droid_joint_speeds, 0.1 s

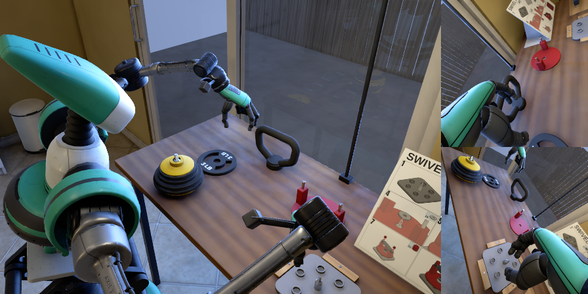R joints -6 87 50 91 118 -96 -47, 437 -457 220, 0 1 -100, 58 82 1, 24, tips 15 27 124, 23 66 125, 6 67 125, -10 40 66, -21 39 59. L joints 116 43 -81 100 86 -72 26, 571 69 201, 0 0 -100, -82 57 0, 63, tips 15 -8 124, 24 -85 126, 6 -86 126, -10 -40 66, -22 -39 59. Torso joints 147. Base. Camera 113 -829 803, 33 76 -56, 91 -42 -3

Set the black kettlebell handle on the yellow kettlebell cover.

[0.00, 0.02, -0.01, -0.02, 0.01, 0.01, -0.01, 0.75, 0.000, 0.000, 0.000, 0.000, 0.000, 0.000, 0.000, 0.000, 0.000, 0.000, 0.000, 0.000, 0.000, 0.000, 0.000, 0.07, -0.41, -0.12, -0.51, -0.36, -0.14, 0.61, 0.35, 0.000, 0.000, 0.000, 0.000, 0.000, 0.000, 0.000, 0.000, 0.000, 0.000, 0.000, 0.000, 0.000, 0.000, 0.000, -0.002, 0.000, 0.000, 0.00]
